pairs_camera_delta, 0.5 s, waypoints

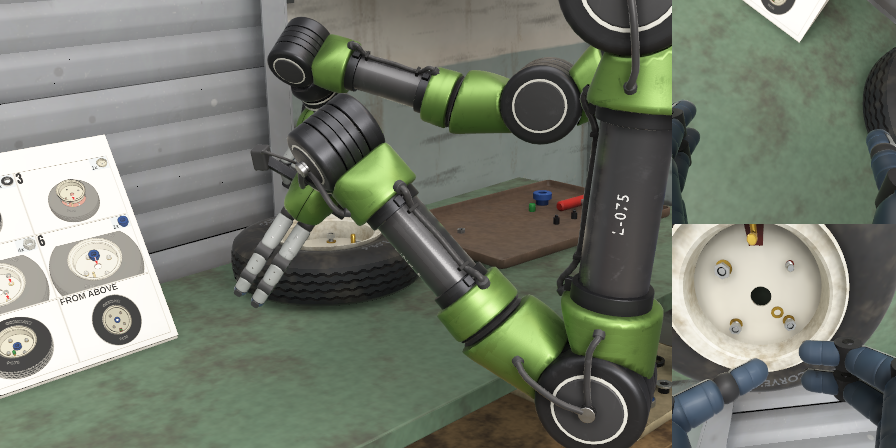R -37 -49 1434, -17 91 39, -71 16 -68, 21, tips 0 -20 129, 12 18 130, -12 19 131. L -68 40 1107, -42 69 59, 36 -47 81, 126, tips 0 75 146, 12 -74 146, -12 -74 146. Base. Camera 505, -4 -96 -29

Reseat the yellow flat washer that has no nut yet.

R: position x=-9 y=+19 z=+11 rotation rx=-3.1 ry=-39.3 rz=-27.2 thumb thumb_x=+0 thumb_y=+0 thumb_z=+0 index index_x=+0 index_y=+0 index_z=+0 middle middle_x=+0 middle_y=+0 middle_z=+0 | L: position x=+0 y=+0 z=+0 thumb thumb_x=+0 thumb_y=-1 thumb_z=+0 index index_x=+0 index_y=+0 index_z=+0 middle middle_x=+0 middle_y=+0 middle_z=+0
